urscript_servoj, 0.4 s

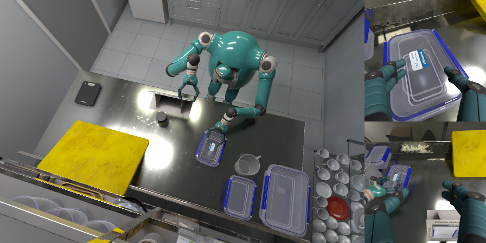R joints 78 38 -14 116 49 -115 132, 518 -129 1218, 72 18 -67, 25 -97 0, 68, tips 0 -43 145, 12 42 147, -12 42 146. L joints 48 26 -23 105 15 -79 116, 619 123 972, 79 -13 -60, -23 -97 -9, 77, tips 0 47 145, 12 -47 146, -12 -47 147. Torso joints 479. Base. Camera 998 126 2246, -30 -19 -93, -46 89 -4
servoj([1.3562, 0.6640, -0.2446, 2.0332, 0.8632, -2.0157, 2.3018]) # right
rq_move(118) # right
set_thumb([0.000, -0.043, 0.145]) # right
set_index([0.012, 0.042, 0.147]) # right
set_middle([-0.012, 0.042, 0.146]) # right
servoj([0.8331, 0.4595, -0.4081, 1.8286, 0.2699, -1.3820, 2.0297]) # left
rq_move(99) # left
set_thumb([0.000, 0.047, 0.145]) # left
set_index([0.012, -0.047, 0.146]) # left
set_middle([-0.012, -0.047, 0.147]) # left
set_torso([0.479])
set_base([0.000, 0.000, 0.0000])

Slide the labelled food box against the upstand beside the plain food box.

servoj([1.3601, 0.6652, -0.2430, 2.0321, 0.8639, -2.0165, 2.3008]) # right
rq_move(119) # right
set_middle([-0.012, 0.041, 0.146]) # right
servoj([0.8331, 0.4570, -0.4168, 1.8118, 0.2655, -1.3791, 2.0271]) # left
rq_move(92) # left
set_thumb([0.000, 0.050, 0.145]) # left
set_middle([-0.012, -0.048, 0.147]) # left
set_torso([0.478])
set_base([0.010, 0.005, -0.0112])
